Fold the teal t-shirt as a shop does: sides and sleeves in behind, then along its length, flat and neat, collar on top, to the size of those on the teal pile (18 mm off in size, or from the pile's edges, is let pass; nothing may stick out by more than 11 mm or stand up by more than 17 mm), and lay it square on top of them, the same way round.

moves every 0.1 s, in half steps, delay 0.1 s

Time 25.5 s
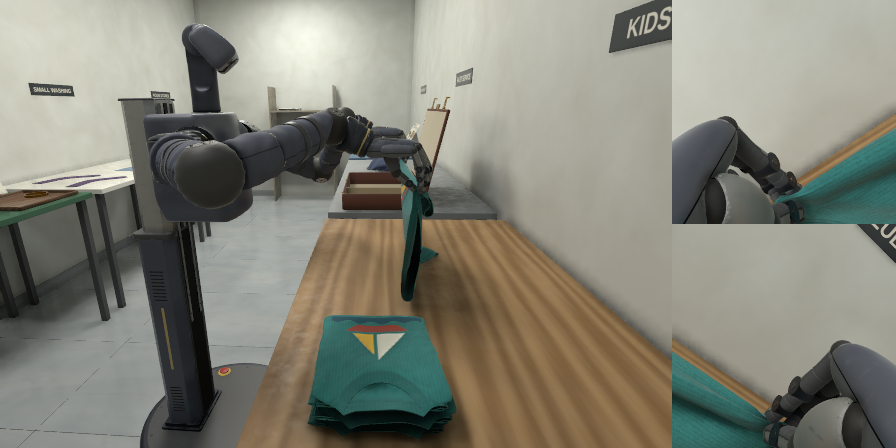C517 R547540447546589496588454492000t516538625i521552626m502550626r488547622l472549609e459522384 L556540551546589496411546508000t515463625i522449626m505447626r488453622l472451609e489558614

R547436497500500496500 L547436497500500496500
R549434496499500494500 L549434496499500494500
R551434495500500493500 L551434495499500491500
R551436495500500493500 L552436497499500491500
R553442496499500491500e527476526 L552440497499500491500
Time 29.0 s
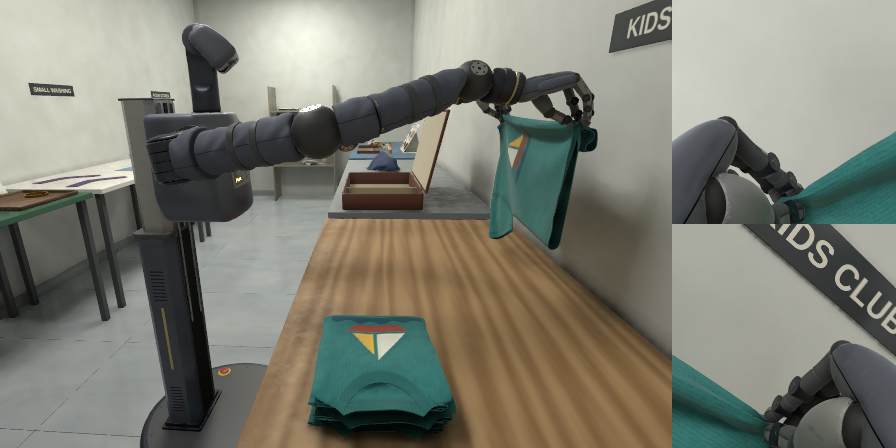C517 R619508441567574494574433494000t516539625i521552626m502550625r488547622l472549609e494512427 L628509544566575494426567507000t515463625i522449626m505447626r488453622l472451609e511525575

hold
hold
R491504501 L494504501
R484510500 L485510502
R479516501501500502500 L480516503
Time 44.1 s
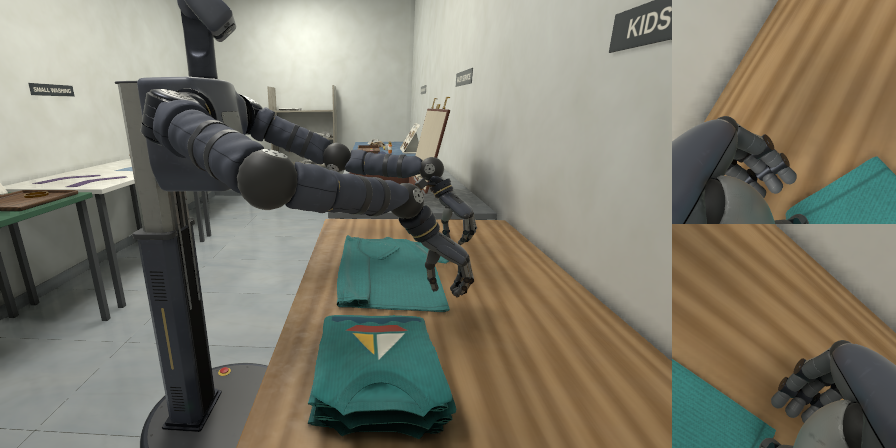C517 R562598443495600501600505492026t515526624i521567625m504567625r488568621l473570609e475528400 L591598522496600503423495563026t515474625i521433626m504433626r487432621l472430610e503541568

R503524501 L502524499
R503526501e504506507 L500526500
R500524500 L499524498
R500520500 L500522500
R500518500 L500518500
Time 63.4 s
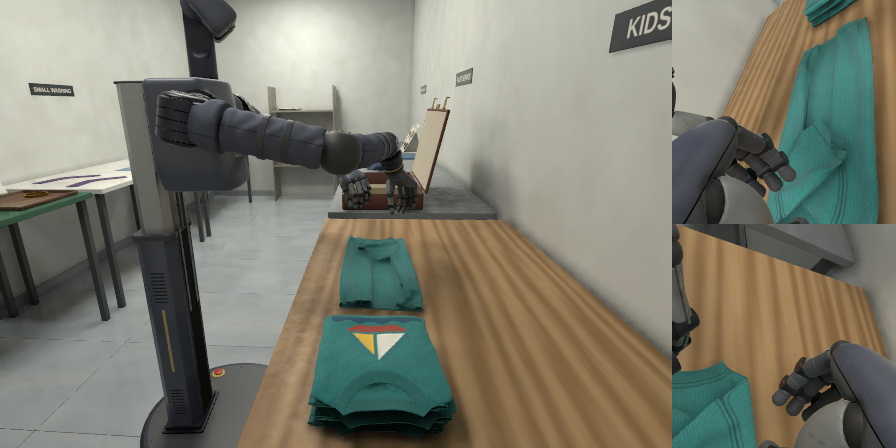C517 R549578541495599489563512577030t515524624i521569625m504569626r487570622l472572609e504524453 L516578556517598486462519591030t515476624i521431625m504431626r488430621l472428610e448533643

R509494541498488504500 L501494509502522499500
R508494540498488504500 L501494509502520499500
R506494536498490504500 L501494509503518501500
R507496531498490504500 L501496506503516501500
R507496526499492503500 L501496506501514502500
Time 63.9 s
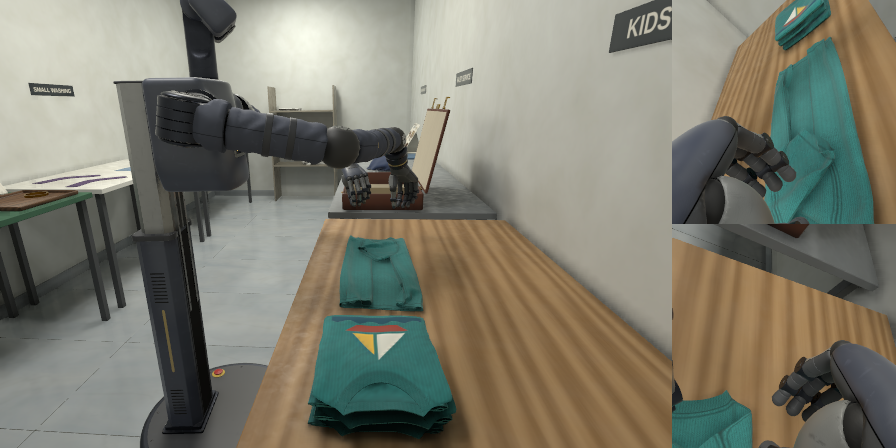C517 R552576552492599486553516583030t515524624i521569625m504569626r487570622l472572609e503522471 L517576559514598485482518597030t515476624i521431625m504431626r488430621l472428610e451533642

L499498503500510500500
R500498504500498500500 Le503494501
hold
hold
hold
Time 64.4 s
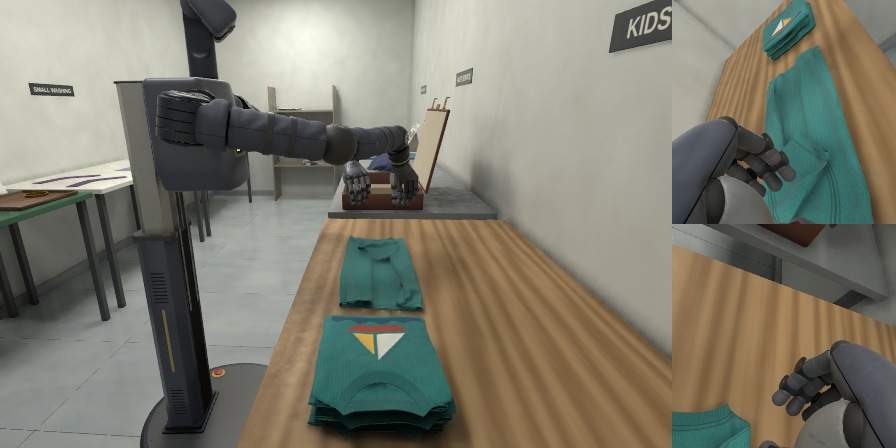C517 R553576555491599485550517585030t515524624i521569625m504569626r487570622l472572609e503522474 L517576559513598484488517598030t515476624i521431625m504431626r488430621l472428610e451532642

R500510500e502502499 L500510500e500508500
R500524500e502518499 L500524500e500524500
R501540497e500536500 L500540500e500538500
R500550500e498546501 L500550500e499544498
R500546500e498542501 L500546500e500542500
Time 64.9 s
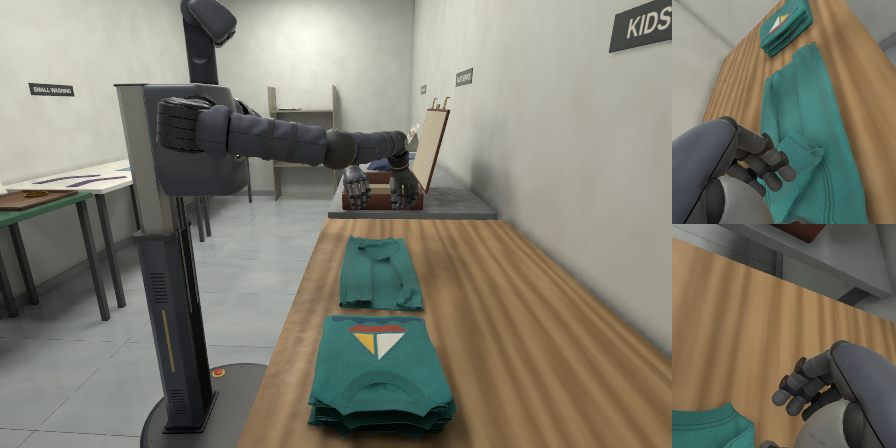C517 R552581555491599485550517585030t515524624i521569625m504569626r487570622l472572609e503526474 L517581559513598484488517598030t515476624i521431625m504431626r488430621l472428610e451537642

R500540500e500540500 L500540500e500540500
R500538500e500540500 L500538500e500540500
R500538500e500540500 L500538500e500540500
R500536500e502538499 L500536500e501538502
R500526500e502532499 L500524500e501534502
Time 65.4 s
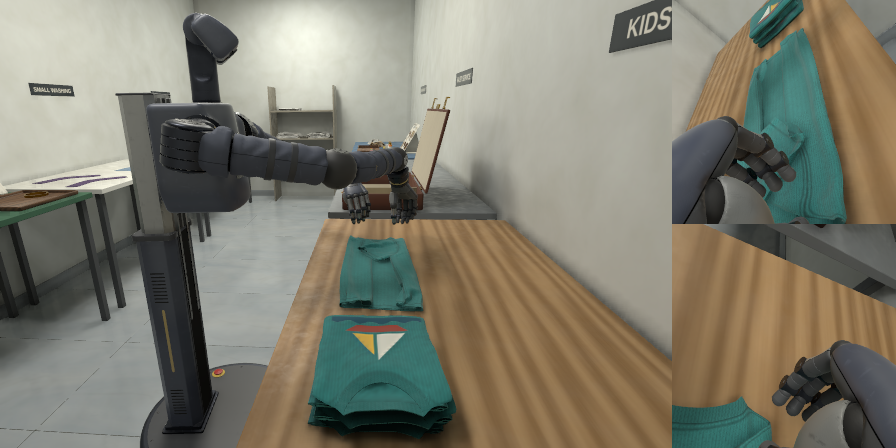C517 R553592555491599485550517585030t515524624i521569625m504569626r487570622l472572609e503537474 L517593559513598484488517598030t515476624i521431625m504431626r488430621l472428610e451548642

hold
L499500498
hold
hold
hold
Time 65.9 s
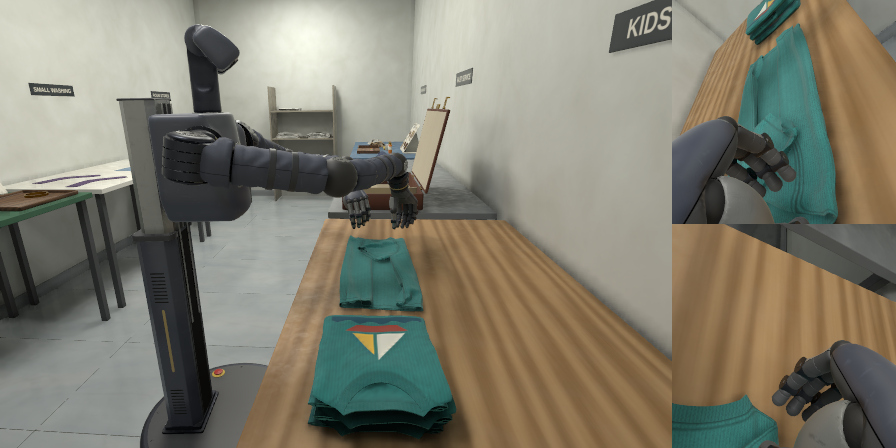C517 R553595555491599485550517585030t515524624i521569625m504569626r487570622l472572609e503541474 L517596559513598484488517598030t515476624i521431625m504431626r488430621l472428610e451552642

R502508499 L500510500
R503516498 L500518500498500501500
R505522497 L500522500
R507526496 L500524500497500499500
R505526497 L498526501497500499500
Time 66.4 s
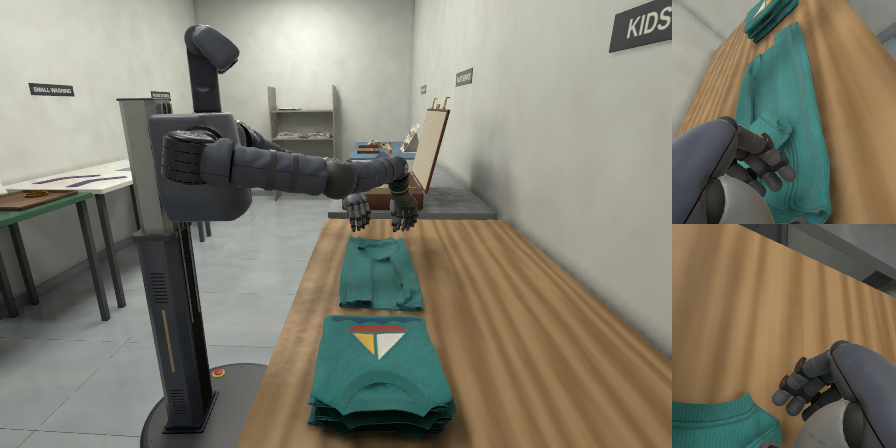C517 R553598555491599485550517585030t515524624i521569625m504569626r487570622l472572609e503542475 L517599559512598483488518598030t515476624i521431625m504431626r488430621l472428610e451553642

R503524498 L498524501497500499500
R502520499 L500522500497500499500
R500518500 L500520500
R500516500 L500516500
R500514500 L499514498
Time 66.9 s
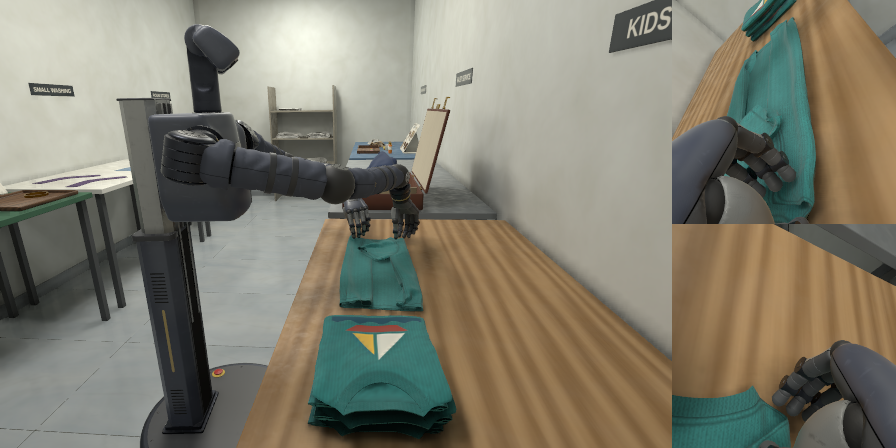C517 R554605554491599485550517585030t515524624i521569625m504569626r487570622l472572609e501546476 L517605559513597481488521597030t515476624i521431625m504431626r488430621l472428610e450556641

R499510498 L499510498
R499506498 L500508500
hold
hold
hold
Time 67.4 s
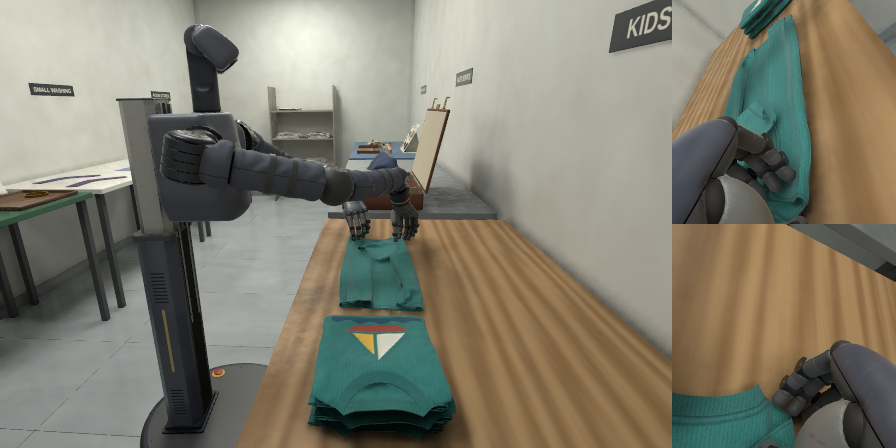C517 R554606554491599486550517585030t515524624i521569625m504569626r487570622l472572609e501546476 L517606559513597481488520597029t515475624i521431625m504431626r488430621l472428610e450556641

R502504499498500501500t500505500i500496500m500494499r500494500l500495500 L499508498497500499500t500496501i500505500m500506500r500505500l500505500
R502504499497500502500m500494500 L499508498496500500500
R500504500495500503500i500495500r500494500l500495500 L500508500494500501500t500495500i500505500m500506500r500505500l500505499
R500504500495500503500t500504500i500496500m500495500r500494500l500495500 L502508499493500500500t501495500i500505500m500506500r500505500l500506499
R502504499495500503500i500496500m500494500r500494500l500495500 L502508499493500500500t501495500i500505500m500506500r500505500l500506500
R502502499495500503500t500503500i500496500r500494500l500495500 L500508500493500500500i500505500m500506500r500505500
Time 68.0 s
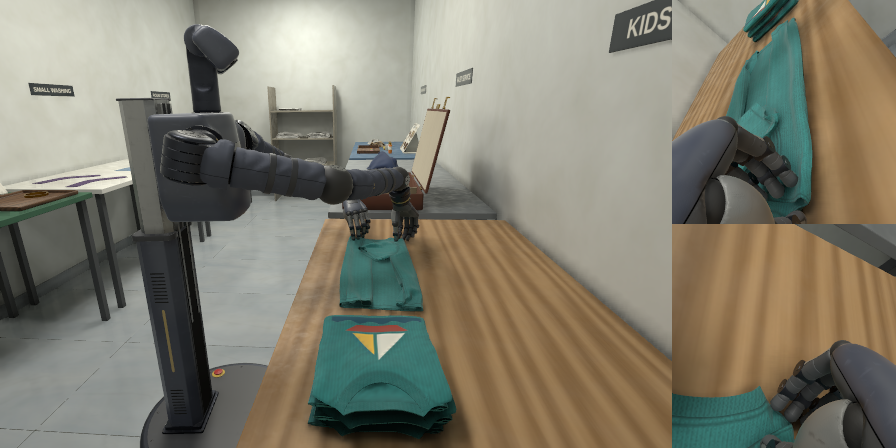C517 R554607555490598483550520584019t515529624i521563625m504563626r487562622l472565609e501546478 L517606559513597478488523596017t514470624i521437625m504438626r488437621l472435609e449557641

R502502499495500503500t500504500i500496500m500494500r500494499l500495500 L499506498493500500500t501496500i500505500m500506499r500505500l500505500
R500502500495500503500t500504500i500496500m500494499r500494499l500495500 L499506498493500500500t501496500i500505500m500506499r500505500l500506500
R500502500495500503500t500504500i500496500m500494499r500494500l500495500 L500506500493500500500t501496500i500506500m500505500r500505500l500505500
R502502499495500503500t500504500i500497500m500494500r500495500l501495500 L500506500493500500500t500497500i500506499m500504500r500505500l500505500
Rt500504500i500496500r500495500l501495500 L500504500495500499500t500497500i500506499m500505500r500505500l500506500
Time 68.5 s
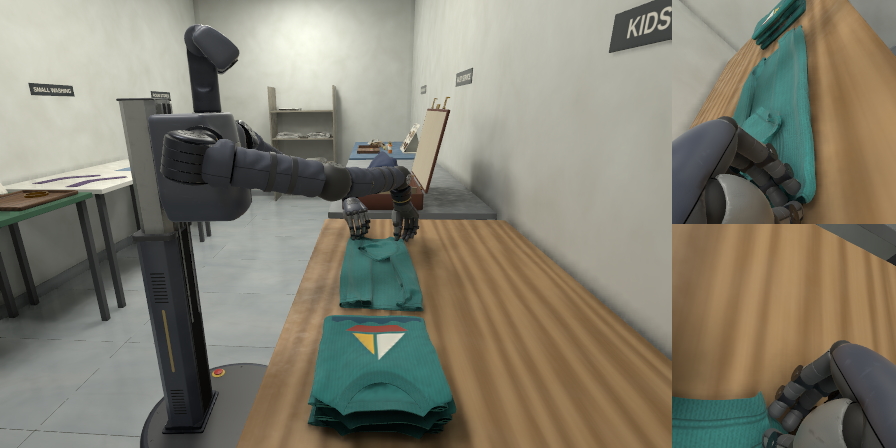C517 R554607554487597479549525583004t515535624i521556625m504553625r487552622l472557609e499545484 L517607559514595472488530595000t515461624i521445626m504448626r488445622l472444609e447558641

R501502502496500500500t500505500m500495500r500496500l500495500 L499504498495500499500t500497501i500506499m500505500r500505500l501506500
Rt500505500i500496500l500495500 Lt500496500i500506499r500505500l501504500
R500500500t500505500i500496501 Lt500501500i500506499
Rt500506500i500496500 Lt502484494i499510496m500507496
Rt500506500i500495499 Lt504471487i497517493m501511494
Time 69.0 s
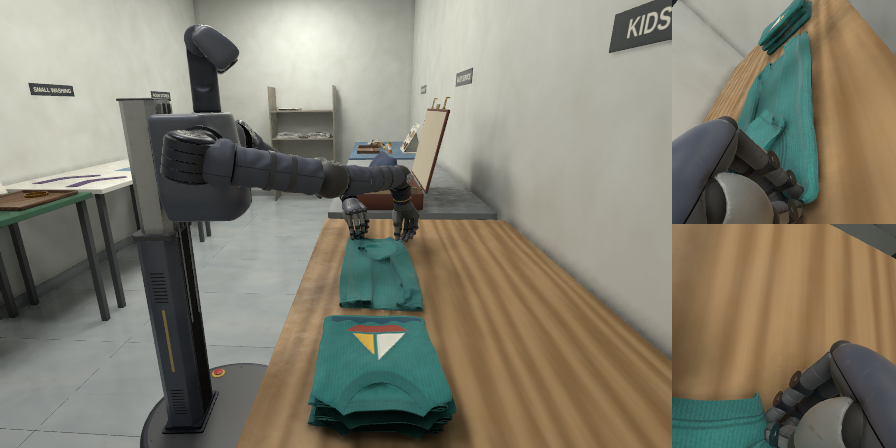C517 R554607554486596476549527583000t515540625i521552626m503548626r487547622l472550609e499544485 L517607559515594469488533594000t514461625i522449626m504450627r487452622l473451609e446558642

Rt500507499 L500506500t506461479i497519490m501513492
Rt501516494i499491497m501495498
Rt503532486i498483493m501491496 Li495515492
Rt505541478i497476489m502489494 Lt506470482i496517491
hold
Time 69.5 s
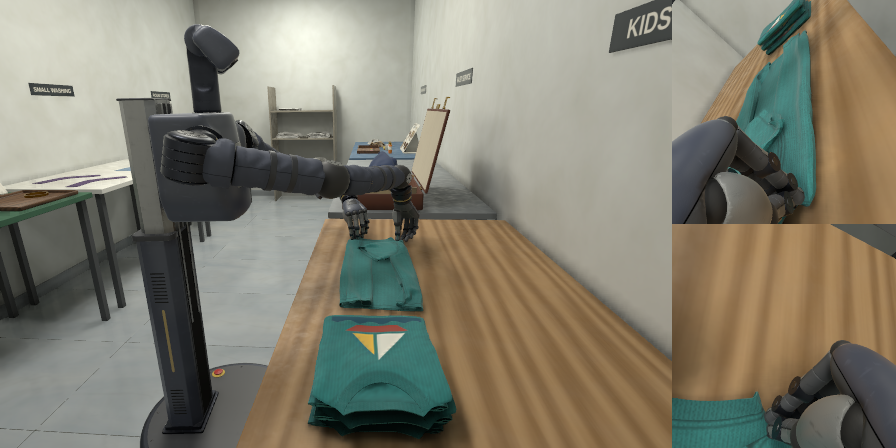C517 R554607554486596476549527583000t514546624i521551626m503545625r487547622l472549609e499544485 L517607559515594469488533594000t513452622i522453625m505451626r487453622l473451609e446558641

Lm500513493
hold
R500498500t507535480 L500498500
R499494498503500501500 L501494497503500501500
R499488498504498500500 L500490496505500501500t506473485i497516492m501512494
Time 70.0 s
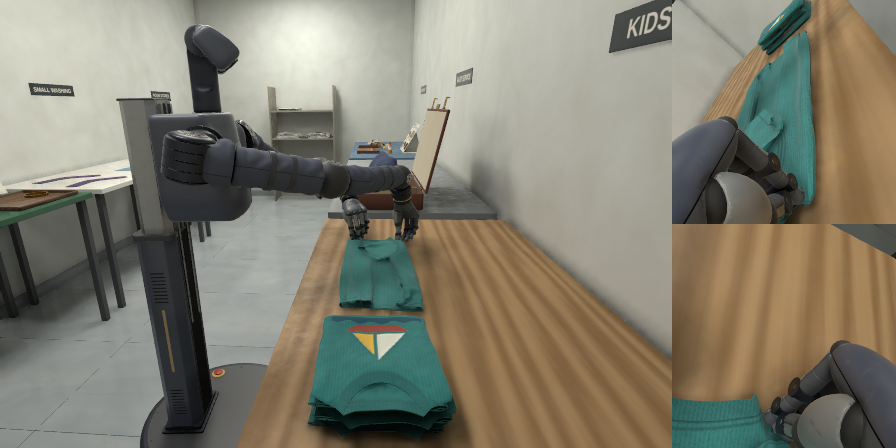C517 R554607554486596476549527583000t513548624i522550625m503546625r487547622l472549609e499544485 L517607559515594469488533594000t513451622i522453624m504451626r487453622l473451609e446558641

R500484496503498498500 L499486494t505481490i497512494m501509495
R500484493503498498500 L499484494504500500500t504482491i498511495
R499482494503498498500 L500482496507500500500t505478489i497513494m500511494
R499482494503498498500 L501482495t505475487i495512494
R500482496503498498500 L501482495505500501500t505474485i495514493m501512494
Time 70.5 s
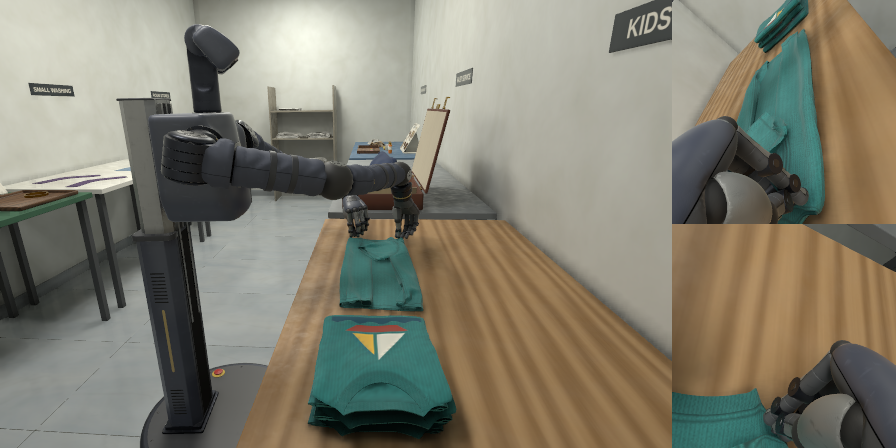C517 R554603553488597480548524584000t513548624i522550625m503546625r487547622l472549609e501543479 L517603558514596474488527595000t515450622i523453625m505451626r487453622l473451609e448556642

R501486495503498498500 L500484496t505471483i497518491m499513493
R500488496503498498500 L500486496504500500500t501506502i499497501m498499499r500496500l500496500
R498492497 L500490496t500509502i501496501m499498500
Lr500497500
R500498500t502495501i499501500m501505500r500504500l500504500 Lt501502500i501500500m500501500
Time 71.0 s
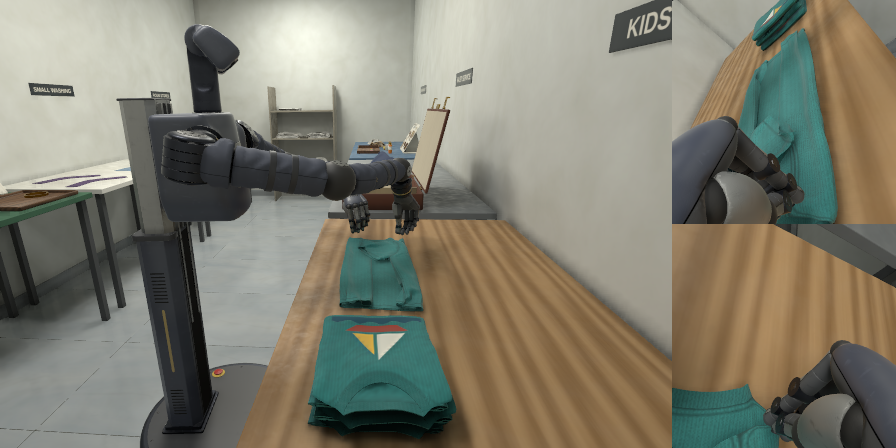C517 R554600552490598482547521586000t513548624i522550625m503546625r487547622l472549609e502543475 L517600557514596477488524596000t513450622i522451625m503450626r488450622l473448609e450555642

Lt500504500i501499501m499500500
Rl500503500 Li501498501
Rt501504498i499494498m501501500 Lt499504500m500499500
Rt501508496i499493497m500499499 Lt499504501i501497501
Rt501504498i500495498m500499500 Lt499504501
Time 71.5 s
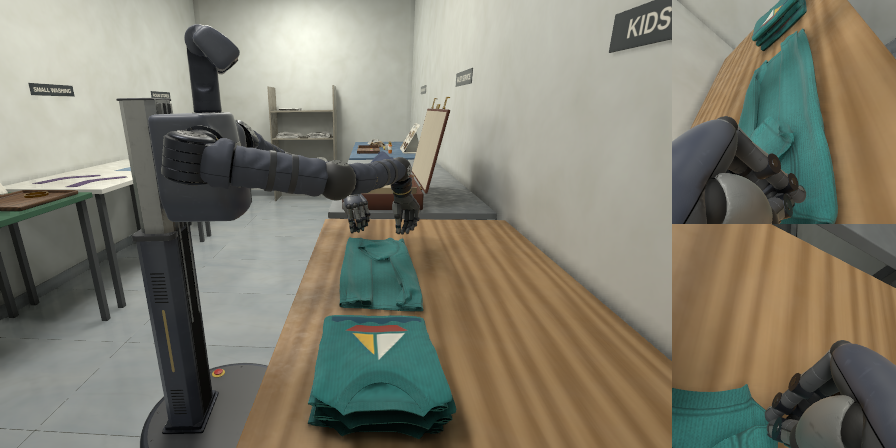C517 R554599552490598482547521586000t514545624i521553626m504550625r487551622l472553609e502543476 L517600557514596477488524596000t513452620i523452625m503450625r487449622l473447609e450555642

Rt500501499i500497499m500500501 Li502497501
Rt501502499 Lt498504500
Rt500502499m500501500 Lt498505500i502497501m499498501
R500500500503498501500t500498500i500501500m500505500r500504500l499504501 L500500500503500501500t498509501i502493502m499494502r500496500l499496500
R500500500504498500500t500487501i501511501m499514501r500511500l499509501 L501500502505502501500t497519503i501484504m498485503r500492500l497488501
R500500500507498500500t500478501i500519501m499519502r500515500l499516500 L500498500507502503500t498525502i500479502m499480501r500481501l499484500
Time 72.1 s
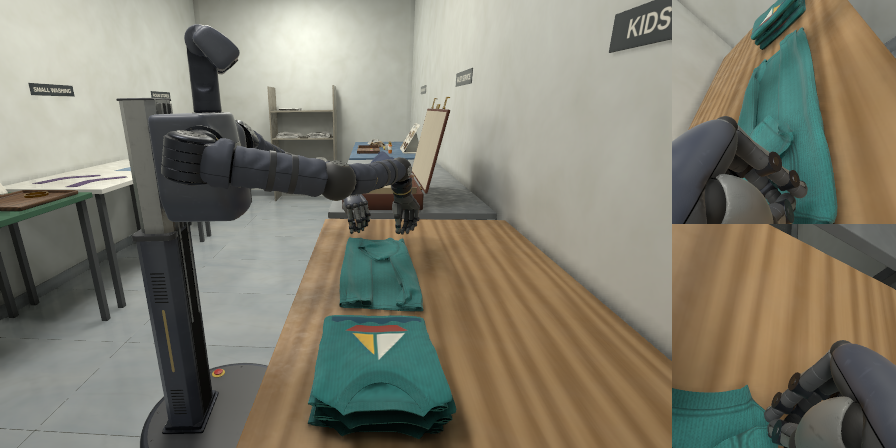C517 R554599552490598483547520586000t514540624i522555626m504555625r487555622l472557610e502543475 L517600557513597479488522597002t512461621i526445627m502444627r487445622l471442610e450555641

R498500501507498500500t500480500i500518500m500517500r500517500l500514500 L500498500507502503500t500521501i499481500m500482500r500486500l501484500
R498500501507498500500i499511499m501511499r500512500 L500500500507502500500t501512501i499489500m501489499r500491499
R500500500507498500500m501505499l501507499 L501500502507500500500t502504501i499492499m502496499r500494499l501494499
R500502500507498500500l501505499e502500487 L500500500507500500500t502500501i498497498
R498502501507498500500t501500500 L500500500505502501500
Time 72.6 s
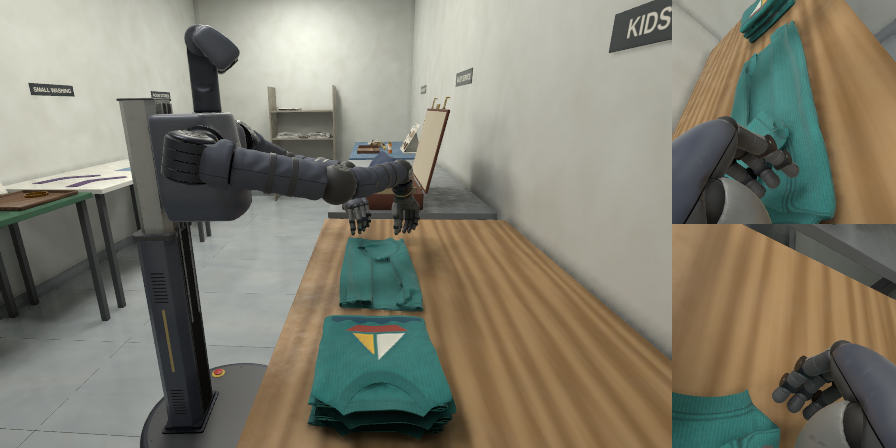C517 R554600553490599490545514588037t514521624i521573626m504573625r487573622l472574609e503545472 L517600558512598485489516598040t513481623i524426628m503426626r487428621l472426609e452555641

R500500500507498500500e503494486 L500500500505502501500i498501498
R499502498507498500500 L500502500508502502500i499501499e512494497
R499502498507498500500 L500502500508502502500t501499501m500501500
R498502501507498500500 L502500499505502501500
R500502500507498500500 L502500499505502501500t502499501i499500500m501501499
